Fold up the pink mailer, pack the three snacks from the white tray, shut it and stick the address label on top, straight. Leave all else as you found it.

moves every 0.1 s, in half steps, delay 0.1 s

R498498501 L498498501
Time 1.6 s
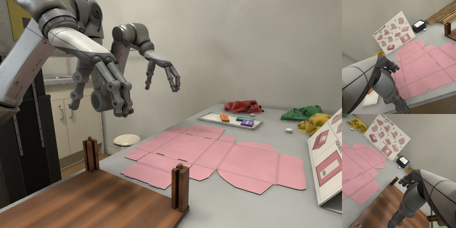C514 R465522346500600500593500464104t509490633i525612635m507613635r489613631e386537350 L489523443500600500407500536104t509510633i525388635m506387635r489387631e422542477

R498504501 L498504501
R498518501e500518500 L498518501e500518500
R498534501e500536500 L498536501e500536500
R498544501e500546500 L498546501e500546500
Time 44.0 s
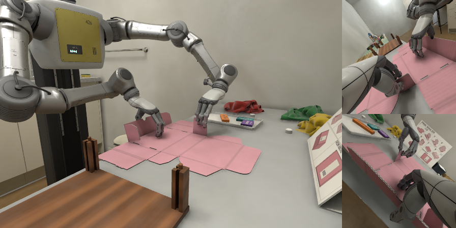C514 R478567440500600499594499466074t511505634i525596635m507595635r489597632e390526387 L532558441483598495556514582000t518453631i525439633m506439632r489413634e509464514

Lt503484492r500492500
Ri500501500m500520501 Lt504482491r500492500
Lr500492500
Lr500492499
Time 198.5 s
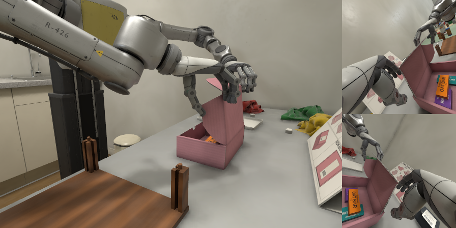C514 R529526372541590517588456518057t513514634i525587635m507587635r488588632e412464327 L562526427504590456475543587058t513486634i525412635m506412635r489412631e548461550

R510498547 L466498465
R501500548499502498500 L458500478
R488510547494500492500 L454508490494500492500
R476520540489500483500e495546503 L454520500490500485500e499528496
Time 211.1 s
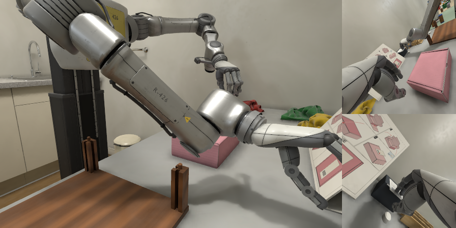C514 R567552316536580452570443457030t515528634i525574636m507574636r489574632e455483350 L554529440507597476473525593029t515472634i524427635m506427635r489425632e546446553

hold
L497498499
hold
R497498499t500502500i500497500m500497500r500498500
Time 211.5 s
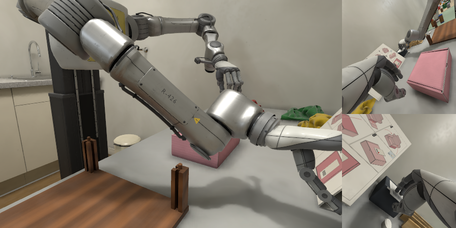C514 R569551315536580452570443457030t515528634i525574636m507574636r489574632e455483351 L554529440507597476473525593029t515472634i524427635m506427635r489425632e546446553

Rt501505500i500494500m500494500r500494500
Ri500494500m500494500
Rt501504500i500494500m500494500r500494500
Rt501504500m500494500r500494500
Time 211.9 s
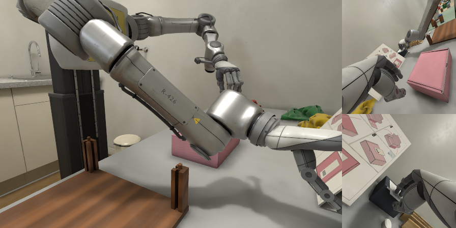C514 R570552315536580452570443457020t516532634i525568636m507568636r489569632e455483351 L554529440507597476473525593029t515472634i524427635m506427635r489425632e546446553

Rt501504500i500499499m500494499r500494500
Rt501504500i500500499m500494499r500494500
Rt501505500m500499500r500494500
Rt500504499i500497500m500498499r500497500
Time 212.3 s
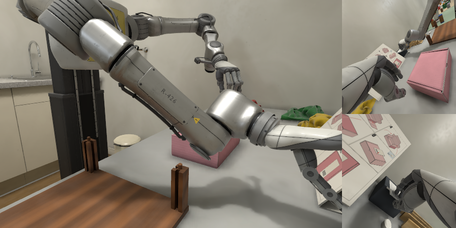C514 R569551315536580452570442457014t516535635i525567635m507563636r489561632e455483351 L554529440507597476473525593029t515472634i524427635m506427635r489425632e546446553

Rt501507497i499495499m500497498
Rt501508497i499495499
Rt500506498
Rt500505499
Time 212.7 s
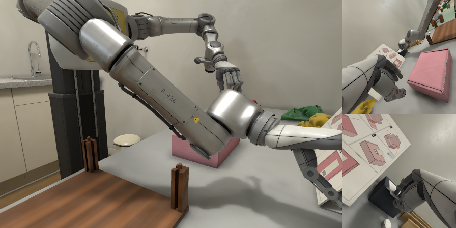C514 R569551315536580451569442457011t516537634i524565635m507563635r489559632e455483351 L554529440507597476473525593029t515472634i524427635m506427635r489425632e546446553

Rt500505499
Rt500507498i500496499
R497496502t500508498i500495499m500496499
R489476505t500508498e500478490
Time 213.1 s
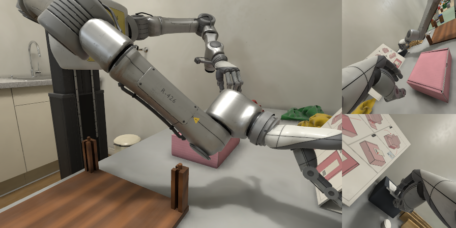C514 R569551315536580451569442457010t517538634i524565635m507563635r489559632e455483351 L554529440507597476473525593029t515472634i524427635m506427635r489425632e546446553

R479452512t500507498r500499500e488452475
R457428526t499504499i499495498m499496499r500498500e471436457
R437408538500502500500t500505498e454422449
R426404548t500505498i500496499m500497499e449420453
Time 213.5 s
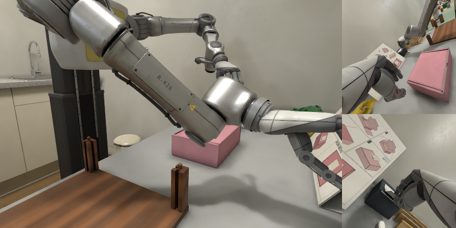C514 R564540319536580451569442457000t518545632i524559634m506559634r489558632e448470342 L554529440507597476473525593029t515472634i524427635m506427635r489425632e546446553

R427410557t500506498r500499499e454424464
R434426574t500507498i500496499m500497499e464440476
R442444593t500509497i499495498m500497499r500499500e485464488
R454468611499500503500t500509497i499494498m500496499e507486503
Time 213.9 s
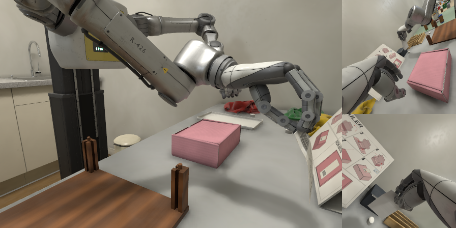C514 R549523332536579451569442457000t518546632i525559634m506558634r489556631e440457336 L554529440507597476473525593029t515472634i524427635m506427635r489425632e546446553

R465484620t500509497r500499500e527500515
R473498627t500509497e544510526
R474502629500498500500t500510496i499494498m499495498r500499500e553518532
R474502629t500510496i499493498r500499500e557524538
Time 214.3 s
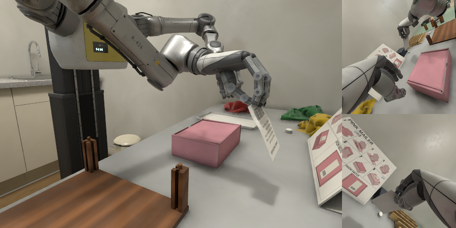C514 R543521354536580451570442457000t518546632i525559634m507558635r489556631e445457338 L554529440507597476473525593029t515472634i524427635m506427635r489425632e546446553

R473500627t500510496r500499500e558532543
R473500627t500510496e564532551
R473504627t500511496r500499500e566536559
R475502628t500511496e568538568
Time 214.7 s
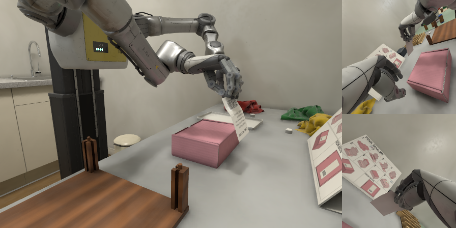C514 R537521383537580452570442458000t518546632i525558635m506557635r489555631e459464350 L554529440507597476473525593029t515472634i524427635m506427635r489425632e546446553

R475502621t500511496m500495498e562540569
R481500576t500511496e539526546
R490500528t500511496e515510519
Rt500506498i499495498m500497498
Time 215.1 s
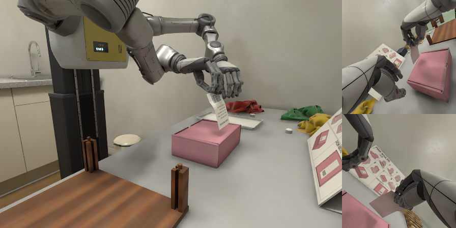C514 R533522403536580452570442458000t518546632i525558635m506557635r489554631e468470360 L554529440507597475473525593029t515472634i524427635m506427635r489425632e546446553

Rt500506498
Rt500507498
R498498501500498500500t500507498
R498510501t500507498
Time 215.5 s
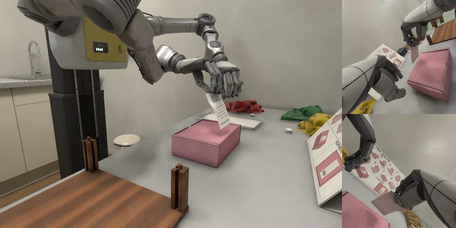C514 R533522403536580452570442458000t518545633i525558635m506557635r489554631e468470360 L554529440507597476473525593029t515472634i524427635m506427635r489425632e546446553

R496530501t500507497r500499500
R491548504t500507497
R484550508t500507497e502534513
R477548513t500507498m500496499e503532515
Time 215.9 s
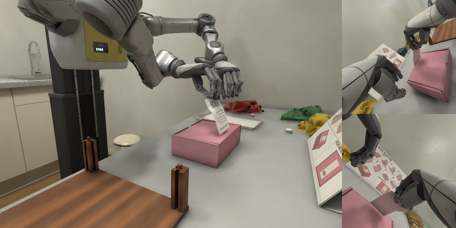C514 R533529404537580452570442458000t518544633i525559635m506557635r489553631e468475361 L554529440507597476473525593029t515472634i524427635m506427635r489425632e546446553

R474546515t500507497e501536516
R472542516t500507497e498540516
R471544517t500508498e498538516
R471544517t500508498e501530516
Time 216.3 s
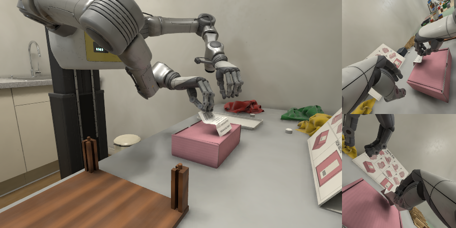C514 R528538407537580452570442458000t518545633i525558634m506556635r489553631e468481363 L554529440507597476473525593029t515472634i524427635m506427635r489425632e546446553

R472546519t500508498e474574508
R479534512t500508497m500496498e447604500
R487518502t500509496i499494498e456574496
Rt501511496i499493498r500498499
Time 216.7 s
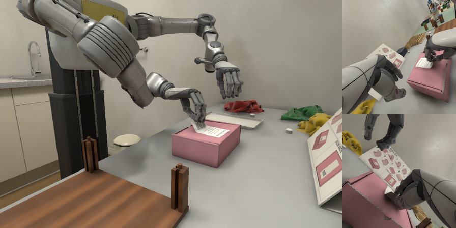C514 R523547411536580452571443458000t518545633i525558635m507556635r489553631e463496365 L554529440507597476473525593029t515472634i524427635m506427635r489425632e546446553

Rt500509497i499494498
Rt500509497
R498500497500498500500t501512495i498493497
R495500496500494500500t501514495i498492497
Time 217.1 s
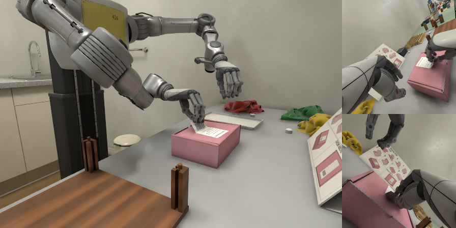C514 R523547411537580452570442458000t518545633i525558635m507555635r489553631e461499365 L554529440507597476473525593029t515472634i524427635m506427635r489425632e546446553

R492500496498490501500t501513495m499496498
R491500494498488501500t501513495
R492498496498486501500t500510496i499492497m500497499
R492498496498488501500t501512496i499491497m500496499
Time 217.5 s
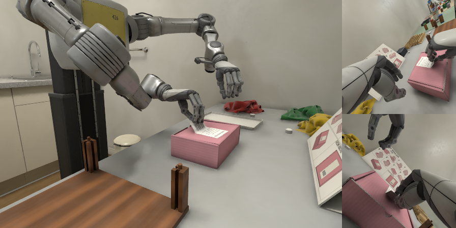C514 R522547410540579454574443464000t518545633i524559635m506555634r489552631e459496361 L554529440507597476473525593029t515472634i524427635m506427635r489425632e546446553

R492500496499490503500t500511496i499492497m500497499
Rt500508497i499494497m500498499
Rt500509497i499492497
Rt500511496i499491497m500497499
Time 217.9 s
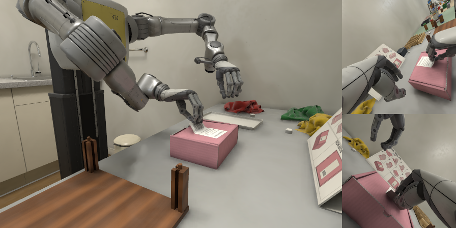C514 R521547409541580456576443469000t518545633i525559635m507555635r489552631e459494359 L554529440507597476473525593029t515472634i524427635m506427635r489425632e546446553

Rt500509497i499492497
R496500498500498500500t500512495i498491496
R493500497498492501500t501513495i498490496m499496498
R492500496498488501500t501513495
R492498496498486501500t500512495e495476482
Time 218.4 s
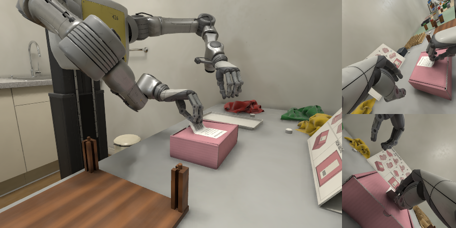C514 R521547409542580457578444472000t518546633i525559635m506555635r489551631e458493358 L554529440507597476473525593029t515472634i524427635m506427635r489425632e546446553

R491498494500488500500t500512495m500497498e495476482
R491500494500488500500t500512495
R492500496498490501500t500507497i499493497m500498499
Rt500509497i498491497
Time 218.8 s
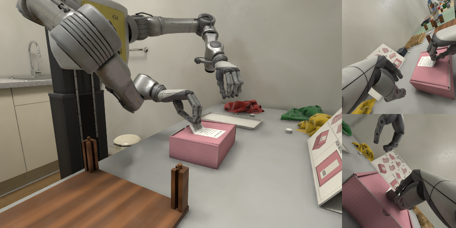C514 R520547408546579460580444479000t518546633i525559635m506555635r489551630e456489354 L554529440507597476473525593029t515472634i524427635m506427635r489425632e546446553

R497500499500498500500t500511496i498490496m500497499
Rt500513496
Rt500513495
R498500497500496500500t500512495i498489496
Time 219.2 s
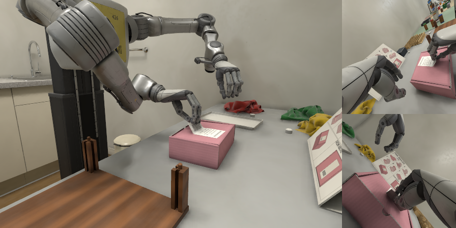C514 R519547408546579460580443481000t518545633i525559635m506555635r489551630e456489354 L554529440507597476473525593029t515472634i524427635m506427635r489425632e546446553

R494500495502490499500t500512495
R490498490502484499500t500512495
R488498489502482499500t500512495
R487500492500486500500t500512495
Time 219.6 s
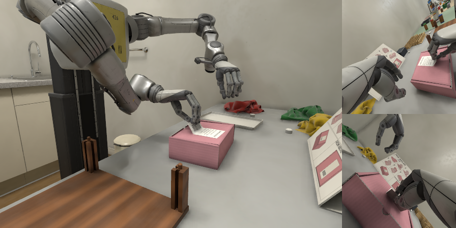C514 R519547408549579464581443486000t518545633i524559636m506555635r489551630e454487351 L554529440507597476473525593029t515472634i524427635m506427635r489425632e546446553

Rt500512495
Rt500512495
Rt500510497i499490496m500498499
Rt500511496
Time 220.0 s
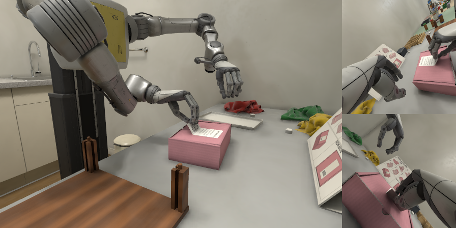C514 R518547407551579467582443491000t518545633i524559636m506555635r489551630e452484349 L554529440507597476473525593029t515472634i524427635m506427635r489425632e546446553

R498498497502496499500t500512495i498489495
R493500493502492499500t500512495e491484487
R489500491502488499500t500512495e488476482
R488498489502486499500t500512496m500497499
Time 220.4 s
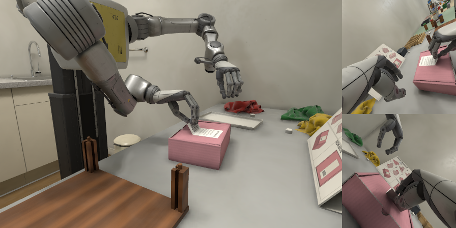C514 R517547406553579469582443493000t518545633i524559635m506555635r489551630e451482347 L554529440507597476473525593029t515472634i524427635m506427635r489425632e546446553

R490498490503488501500t500512496
Rt500512496
R497500499t499507497i499492497m500499499
Rt499507497
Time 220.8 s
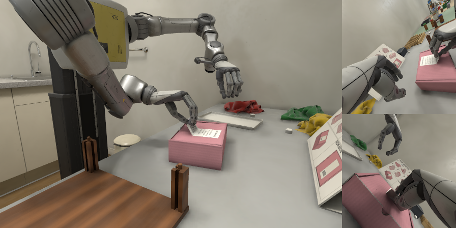C514 R516547405555580474582443498000t518545633i524559635m507555635r489551630e448479344 L554529440507597476473525593029t515472634i524427635m506427635r489425632e546446553

Rt499507497
R496498498500498500500t499507497
R494498495502494499500t499509497i499491497m500498499
R490498492502490499500t499511496i499490496
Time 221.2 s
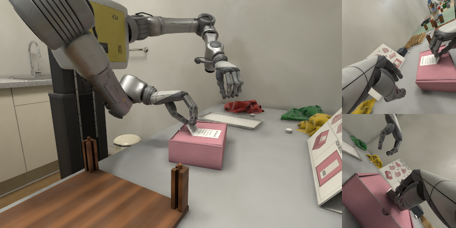C514 R516547405555580474582443498000t518545633i525559635m507555635r489551630e447479343 L554529440507597476473525593029t515472634i524427635m506427635r489425632e546446553

R489500491502488499500t499507498i499493497
R493500493t499509497i498492496
R497500495502496499500t500511496i498490496
Rt499509497i498491497
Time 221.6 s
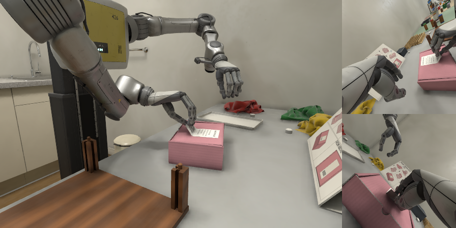C514 R514547403557579479582442503000t518545633i525559635m507555635r489551630e445477341 L554529440507597476473525593029t515472634i524427635m506427635r489425632e546446553

R497498499t499507497i498492497
Rt499508497i498491496
R498496501t499508497
R498492501t499507497i499492497
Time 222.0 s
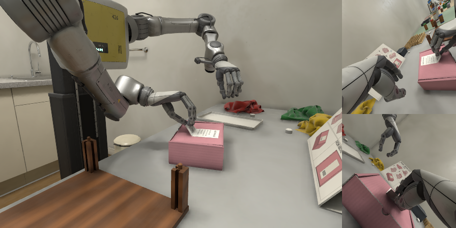C514 R514547403557579479582442503000t518545633i525559635m507555635r489551630e444477341 L554529440507597476473525593029t515472634i524427635m506427635r489425632e546446553

R498488501t499507498
R498488501t499507498e506488501
R497490499t499508498
Rt499508498i499493498
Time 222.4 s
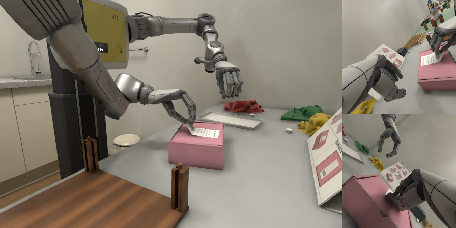C514 R515545403557579479581442503000t518544633i525558635m507555635r489551630e445475341 L554529440507597476473525593029t515472634i524427635m506427635r489425632e546446553

Rt499508497
Rt500508497
Rt500509497i498492497
R497498499500498500500t500509497
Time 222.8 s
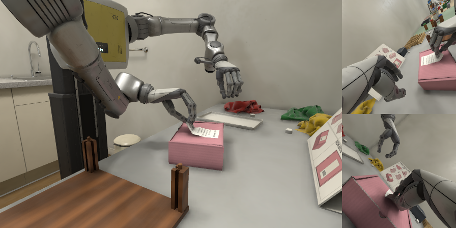C514 R515545403557579479581442503000t518545633i526558635m507555635r489551630e445475341 L554529440507597476473525593029t515472634i524427635m506427635r489425632e546446553

R493498497500496500500t500509497
R492498496500494500500t500509497
R491500494500492500500t500509497e482494488
R494498494500494500500t500509497e481500489
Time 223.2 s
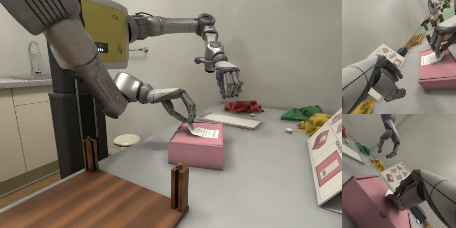C514 R514545403558579481581442506000t518545634i525558635m507555635r489551630e443473339 L554529440507597476473525593029t515472634i524427635m506427635r489425632e546446553

R495498496500496500500t500509497
Rt500509497
Rt500509497m500498500
Rt500509497
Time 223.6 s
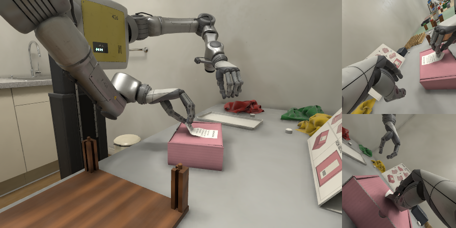C514 R513545402558580482581442508000t518545634i525558635m507555635r489551630e441473338 L554529440507597476473525593029t515472634i524427635m506427635r489425632e546446553

Rt500509497 L484504487504506499500t499504500i500496500m500496501r500497500
Rt500509497 L455516463513516501500t499507500i500493500m500493501r500493500
Rt500509497 L435526440521522503500
Rt500509497 L429528435524524503500
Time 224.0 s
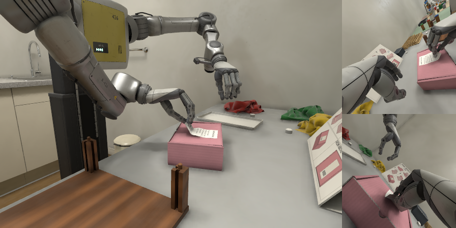C514 R513545402558580482581442508000t518545634i525558635m507555636r489551630e441473338 L548532435505598481479520596039t514477634i524421635m506421636r489420632e549442541

Rt500509497 L429528435524526503500
Rt500509497 L430530439524526503500t500501500
Rt500509497 L442540450520520501500
Rt501509497 L461558468513512501500e497518413
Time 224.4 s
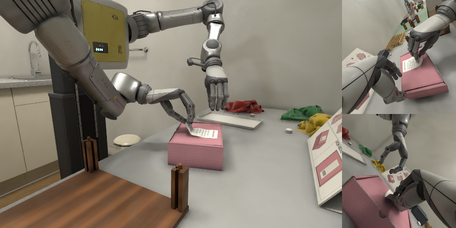C514 R513545402558580482581442508000t518545634i525558635m507555636r489551630e441473338 L534539423500600498497502600043t514479634i524420635m506420636r489418632e550435513

L481562486506506501500e502542453
L493550497
L497528502
hold
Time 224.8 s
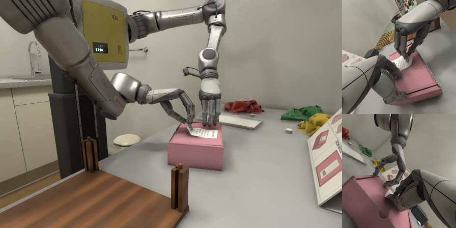C514 R513545402558580482581442508000t518545634i525558635m507555636r489551630e441473338 L531550420500600502501498600043t514479634i524420635m506420636r489418632e550441507

L498508504
Lm500498500
hold
Lm500498501
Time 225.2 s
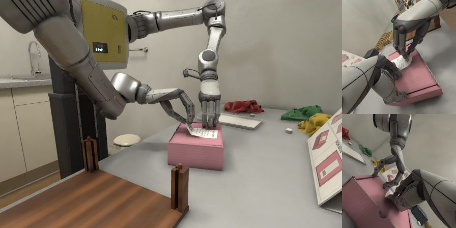C514 R513545402558580482581442508000t518545634i525558635m507555636r489551630e441473338 L530550419500600502501498600043t514479634i524420635m506420635r489418632e550442507

R500498500500498500500
R499498498500496500500 Li501499500m500498501
R499498498500494500500
Rt501510496m499497498
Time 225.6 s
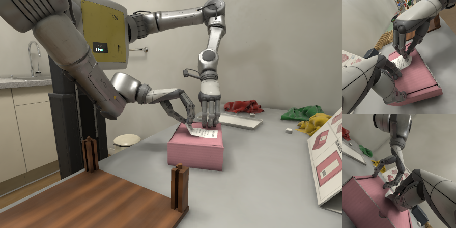C514 R513545402558580484581442509000t518545634i525558635m507555636r489551630e440472337 L531550419500600502501498600043t514479634i525419635m506420635r489418632e550442507

R497500499t501512495i498491496 Lt500500501
Rt501510497i498492497
Rt501509497m500498499 Lm501497501
Rt501509497m500497499 Li499500500
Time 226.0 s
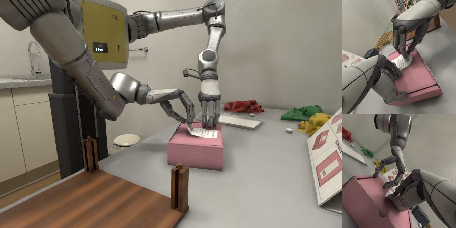C514 R513545402559579484581442510000t518545633i525558635m506555635r489551630e440472337 L531550419500600502501498600043t514479634i525419635m506420635r489418632e550441506

Rt501508497 L497498495500498500500t501497500i499503500m500502501r500504500
Rt501510496i498490496 L493482478500496500500t501495500i500505500m500504500r500506500
Rt501512495m500496498 L489472455500492500500t501494500i500505500m500505500r500506500
Rt501513495i498489495 L482478435500488500500i500505500m500505500
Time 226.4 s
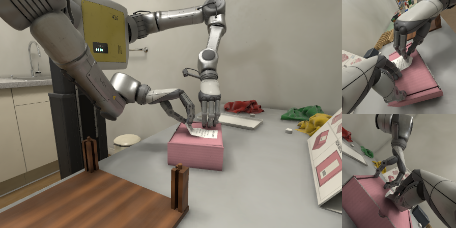C514 R513545402558580484581442510000t518545633i525558635m506555635r489551630e440472337 L530548416500600503499497600036t514475634i525423635m507422635r489423632e548438501

Rt501511496i498490496 L480494431500488500500t500495499i500502500m500502500
R498498501t501508497i498492497m500497499 L483506439500490500500t500500499m500501500
Rt501508497 L489514459500492500500t500501500i500501500m500501500
Rt501508497 L493524483499496498500i500501500
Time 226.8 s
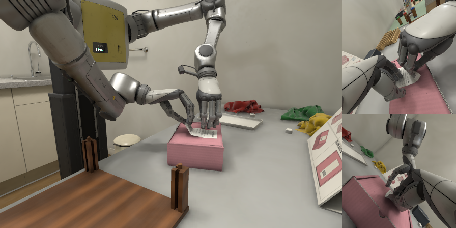C514 R513545401559580484581442510000t518545633i524558635m507555635r489551630e440472337 L526548403499600504491496600030t515471634i525426635m507426635r489425632e545439489

Rt501509497i499492497 L497524499
hold
Rt501511496i499492497 Li500498501
Rt502513495i498491496m499497498
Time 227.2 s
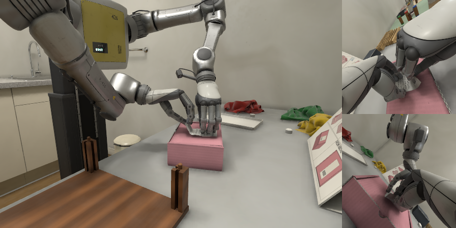C514 R513545401559580484581442510000t518544634i525557635m507555636r489551630e440472337 L526550401499600502490498600029t515473634i525428635m507427635r489425632e545442489

Rt502515494m499496498 Li500497501m500499500
Rt501507498i499495498m500498499
R499496503t500499500i501500500m501500500 Li500496502
Rm501501500r500501500
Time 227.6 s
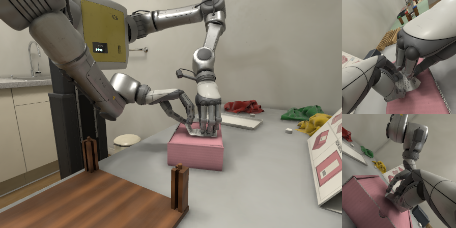C514 R513545401559580484581442510000t518544634i525558635m506555636r489551630e440472337 L526550401499600502490498600029t515473634i525428635m507427635r489425632e546442489

Rt500499500i500501500m500501500
Ri500502500m500502500r500502500 Li500495501
Rt500500499i500502500m500502500r500502500
Rt499496499i500505500m500505500r500506500
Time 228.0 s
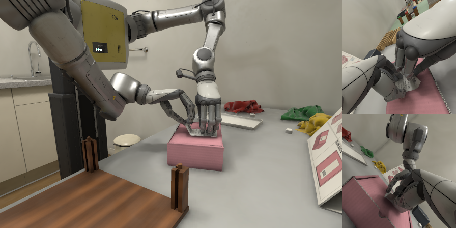C514 R513545401559580484581442510000t517542634i525559635m507556636r489553630e440472337 L526550401499600502490498600029t515473634i525428635m507426635r489425632e546442489

Rt498490500i500508500m500511500r500509500 L501512504i500494502
Rt498486500i500511501m500513500r500513500
Rt497483499i500512500m500513500r500516501
Rt497482499i500511500m500511500 L502512506
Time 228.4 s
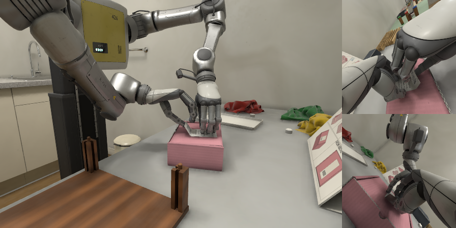C514 R513545402559580485581442510023t515530634i525569636m507569635r489565630e440472337 L526550401499600502490498600030t515473634i525427636m507426635r489425632e545442489

Rt498484499m500508500r500511501 Li500494501
Rt498489499
Rt499494500r500504500
R494500502t501506501
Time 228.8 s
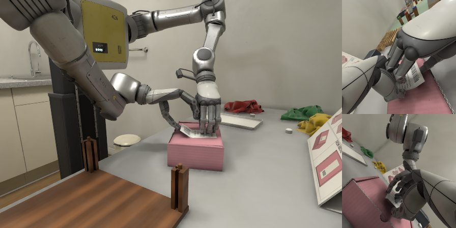C514 R513545402559579484581442510048t513514633i525578635m507578635r489578632e440472337 L526550401499600502491498600031t515473634i525426636m507426635r489425632e546442489

R482504505t501510501 Lm500500501
R471506507
R468504507e473524492 Li500496500
R471500507e469524490
